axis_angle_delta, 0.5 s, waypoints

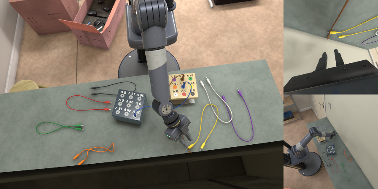R 726 126 114, 58 44 -68, -70 69 -15, 26. Base. Camera 811 -22 968, -36 -4 -93, 9 99 -8

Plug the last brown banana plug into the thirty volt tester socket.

position: 2.2 -0.5 -6.6; rotation: 0.81 -0.08 -0.59 14.2
base: 0.0 0.0 0.0
